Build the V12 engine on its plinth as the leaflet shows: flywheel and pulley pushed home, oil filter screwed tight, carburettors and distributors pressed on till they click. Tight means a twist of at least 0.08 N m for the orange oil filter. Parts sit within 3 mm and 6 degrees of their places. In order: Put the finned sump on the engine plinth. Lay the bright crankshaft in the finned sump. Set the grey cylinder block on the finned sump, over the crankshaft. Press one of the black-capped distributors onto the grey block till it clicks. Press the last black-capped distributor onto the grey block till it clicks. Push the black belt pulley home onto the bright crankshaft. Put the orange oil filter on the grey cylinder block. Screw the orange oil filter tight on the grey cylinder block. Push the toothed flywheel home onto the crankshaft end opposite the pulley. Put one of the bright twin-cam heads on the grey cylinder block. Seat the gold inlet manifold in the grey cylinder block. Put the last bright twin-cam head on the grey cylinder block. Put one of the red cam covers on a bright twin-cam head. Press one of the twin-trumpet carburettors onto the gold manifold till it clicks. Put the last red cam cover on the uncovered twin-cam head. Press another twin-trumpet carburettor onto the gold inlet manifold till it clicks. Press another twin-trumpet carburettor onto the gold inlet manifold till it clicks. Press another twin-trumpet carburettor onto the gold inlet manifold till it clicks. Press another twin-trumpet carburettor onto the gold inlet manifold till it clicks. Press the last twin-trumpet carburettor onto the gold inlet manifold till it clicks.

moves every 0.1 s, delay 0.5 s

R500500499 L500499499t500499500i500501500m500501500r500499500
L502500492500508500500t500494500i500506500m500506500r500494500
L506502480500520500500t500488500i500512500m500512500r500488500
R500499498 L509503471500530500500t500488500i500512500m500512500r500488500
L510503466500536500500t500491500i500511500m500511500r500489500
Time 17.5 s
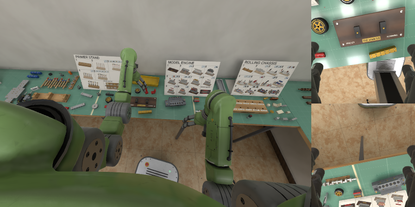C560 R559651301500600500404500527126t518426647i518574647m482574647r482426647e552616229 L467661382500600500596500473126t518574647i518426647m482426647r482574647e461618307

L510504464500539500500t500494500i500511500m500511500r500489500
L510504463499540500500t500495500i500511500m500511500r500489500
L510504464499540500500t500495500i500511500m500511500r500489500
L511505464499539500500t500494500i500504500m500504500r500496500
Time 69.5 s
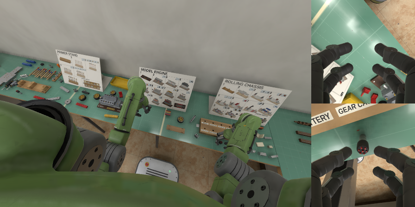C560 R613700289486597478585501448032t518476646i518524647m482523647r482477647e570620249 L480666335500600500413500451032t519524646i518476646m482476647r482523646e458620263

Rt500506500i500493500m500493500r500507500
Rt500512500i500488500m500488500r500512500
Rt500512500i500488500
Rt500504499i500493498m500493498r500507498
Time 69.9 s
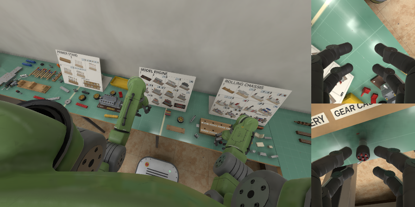C560 R613704289486597478585501448032t518476646i518524647m482523647r482477647e570621249 L480666335500600500413500451032t519524646i518476646m482476647r482524646e458620263

Rt500510495i500482492m500484492r500516492
Rt500518491i500472485m500476486r500524486
R499490500t500519490
R498476501t500521489i500471484m500480488r500520488
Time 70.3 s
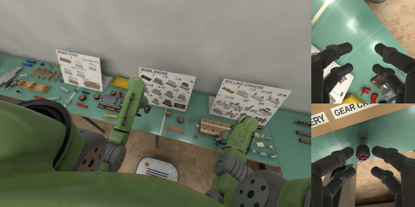C560 R613704289486597478585501448022t518481647i518519647m482518647r482482647e570622249 L480666335500600500413500451032t519524646i518476646m482476647r482524646e458620263

R491470509501499499500t500522489i500470484m500479488r500521488
R480471520503499498500t500521489i500469483
R472475529504500498500
R469478533505501498500
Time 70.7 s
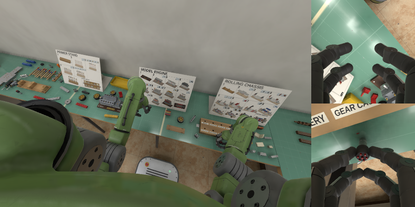C560 R613704289486597478585501448014t518485646i518515646m482506643r482494643e570621249 L480666335500600500413500451032t519524646i518476646m482476647r482524646e458620263

R468479534505500497500
R467478534506500497500e491502504 Le500499500
R464476527506500498500e489503498
R461473517506500497500
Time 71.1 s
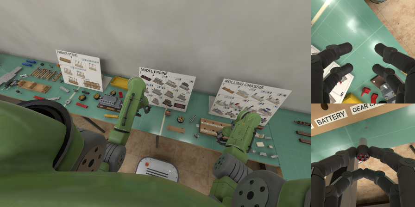C560 R609693294488597481586500449013t518485646i518515646m482505642r482495642e566618248 L480666335500600500413500451032t519524646i518476646m482476647r482524646e458620263

R461471504506500497500
R462472491506500498500
R467476486505500498500
R475481486503500499500
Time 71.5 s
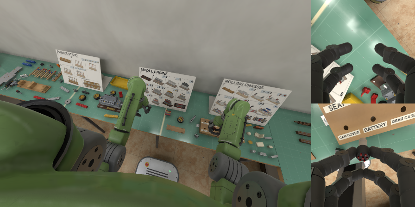C560 R594682310494599489586500448013t518485646i518515646m482505642r482495642e561617248 L480666335500600500413500451032t519524646i518476646m482476647r482524646e458619263

R485488491502500500500
R494496496
hold
hold
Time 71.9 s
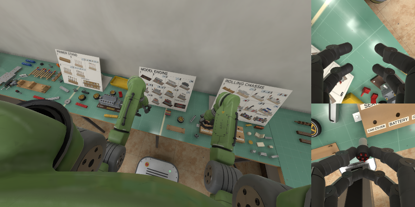C560 R579671312498600497586500448013t518486646i518515646m482505642r482495642e555615241 L480665334500600499413500451032t519524646i518476646m482476647r482524646e458619262

hold
hold
hold
hold
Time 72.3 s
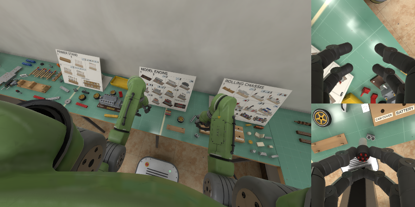C559 R572665309500600501586501448013t518486646i518515646m482505642r482495642e553614235 L480665335500600500413500451032t519524646i518476646m482476647r482524646e459619263

hold
hold
B500501500
B500505500
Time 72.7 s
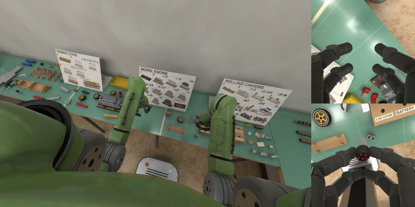C560 R572666309499600500586501448013t518486646i518515646m482505642r482495642e553614235 L480665335500600500413500451032t519524646i518476646m482476647r482524646e458619263

B501511500
R498499499 B502517500
B502523500
B502528500
B503532500
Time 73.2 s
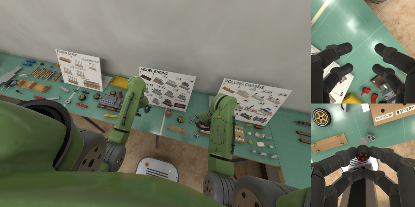C560 R572666309499600500586501448013t518486646i518515646m482505642r482495642e552614235 L480665335500600500413500451032t519524646i518476646m482476647r482524646e458619263

B503537500
B503542500
B504546500
B505550500
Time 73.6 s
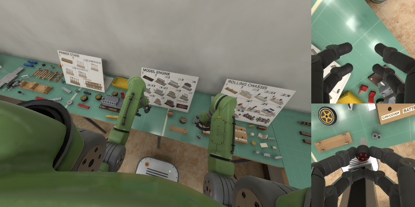C559 R571666309499600501586501448013t518486646i518515646m482505642r482495642e550614236 L480665335500600500413500451032t519524646i518476646m482476647r482524646e456619264

B505553499
B505557499
B505559500
B505562500
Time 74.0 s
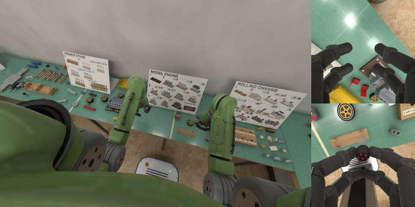C559 R571666309499600501586501449013t518486646i518515646m482505642r482495642e550614236 L480665335500600500413500451032t519524646i518476646m482476647r482524646e455619264

B505564500
B505566500
B505566500
B506567500
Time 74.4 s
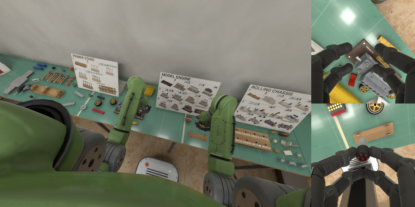C560 R572666309499600500586501448013t518486646i518515646m482505642r482495642e549614236 L480665335500600500413500451032t519524646i518476646m482476647r482524646e455619264

B506567500
B506567500
B505566499
B505565499
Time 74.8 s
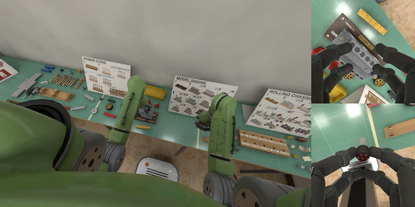C560 R572666309499600500586501448013t518486646i518515646m482505642r482495642e553614235 L480665335500600500413500451032t519524646i518476646m482476647r482524646e458619263

B505563500
B506561500
B505559500
B505555500
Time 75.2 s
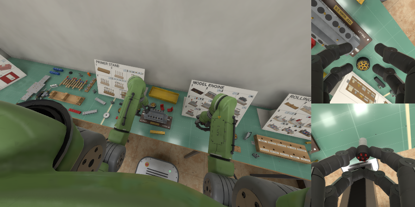C560 R572666309499600500586501448013t518486646i518515646m482505642r482495642e550614236 L480666335500600499413500451032t519524646i518476646m482476647r482524646e455619264

B504552500
B504548500
B504544500
B504539500
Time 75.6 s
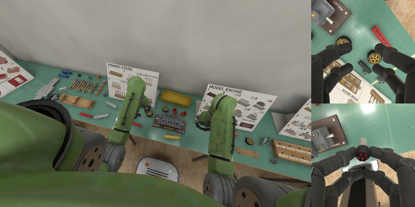C559 R572666309500600500586501448013t518486646i518515646m482505642r482495642e550614236 L481665335500600500413500451032t519524646i518476646m482476647r482524646e456619264

B503535500
B502530500
B502525500
B502520500
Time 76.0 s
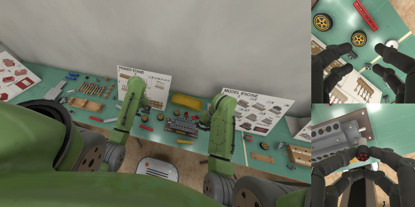C560 R572666309500600500586501448013t518486646i518515646m482505642r482495642e551614235 L481666335500600499413500451032t519524646i518476646m482476647r482524646e457619263

B501514500
B500508500
hold
hold
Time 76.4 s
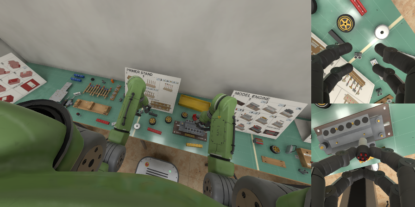C560 R572666309500600500586501448013t518486646i518515646m482505642r482495642e554614234 L481666335500600499413500451032t519524646i518476646m482476647r482524646e459619262

hold
hold
hold
hold
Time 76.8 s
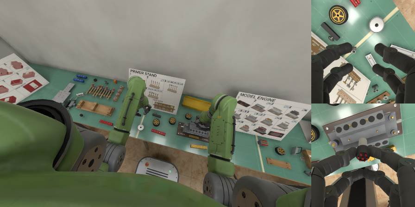C560 R572666309500600500586500448013t518486646i518515646m482505642r482495642e554614234 L481666334500600499413500451032t519524646i518476646m482476647r482524646e459619262

L492511510
L485523521
L481531529
L478533531
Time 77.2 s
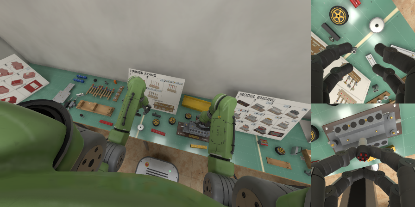C560 R572666309499600500586501448013t518486646i518515646m482505642r482495642e552614235 L480665335500600500413500451032t519524646i518476646m482476647r482524646e458619263

L470531528501498500500
L462527522501494500500
L454518511502487500500
L449508500502481501500
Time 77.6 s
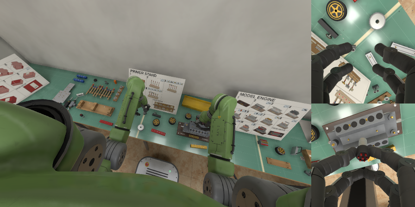C559 R572666309499600501586501448013t518486646i518515646m482505642r482495642e553614235 L477672341500600499413500451032t519524646i518476646m482476647r482524646e459623269

L447501493501478501500
L446498490501478501500
L446498489501478501500
L446498489500479501500
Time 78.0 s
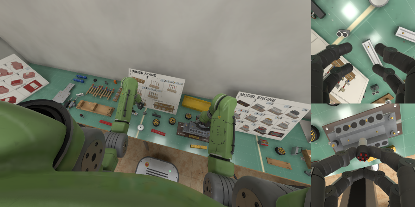C560 R572666308499600500586501448013t518486646i518515646m482505642r482495642e553614234 L463685352501600498416500446032t519524646i518476646m482476647r482524646e457627276

L446498490500479501500
L446498490500478501500
L446498489500478501500
L446498489500478501500e483499509
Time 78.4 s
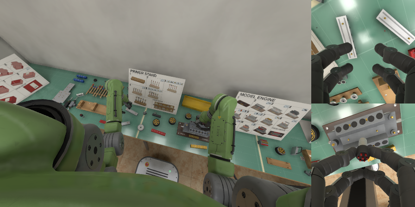C560 R572666309499600501586501448013t518486646i518515646m482505642r482495642e553614235 L441686350501600500437500422032t519524646i518476646m482476647r482524646e453627274

L447498490500479501500e481499511
Re500500501 L447499492500479501500e478498513
L447501496500478501500
L447504500500478501500
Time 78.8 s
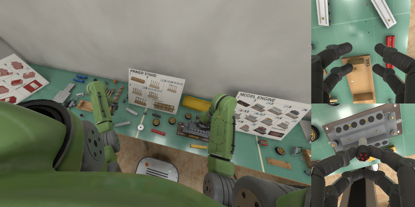C560 R572666309499600500586501448013t518486646i518515646m482505642r482495642e553614234 L417686346501600500465500406032t519524646i518476646m482476647r482524646e448626276

L447507505500478501500
L448509508500479502500
L450509509500479502500
L453508509500480501500
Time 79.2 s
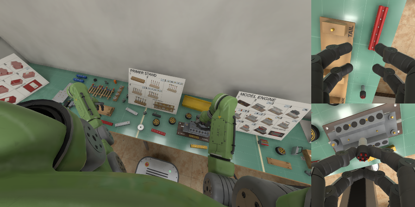C560 R572665309499600501586501449013t518486646i518515646m482505642r482495642e553614235 L394685343501600500496500400032t519524646i518476646m482476647r482524646e438624282

L461507508501484501500
L472505505501489502500
L486501502501494502500
L496498501
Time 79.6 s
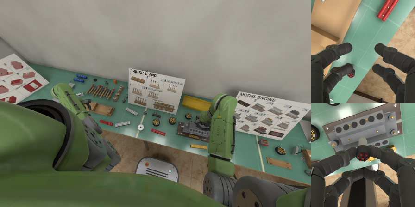C560 R572665309499600500586501448013t518486646i518515646m482505642r482495642e553614234 L372689346501600499528499404032t519524646i518476646m482476647r482524646e422619292

hold
L501499499
L500501498e498494501
Re500497500 L495508493e495496500
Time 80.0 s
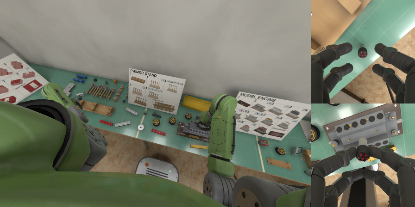C560 R572665309499600500586501449013t518486646i518515646m482505642r482495642e554614234 L357693349501600499548499412032t519524646i518476646m482476647r482524646e412613298

L490514488
L492518488
L494515493
L499515496
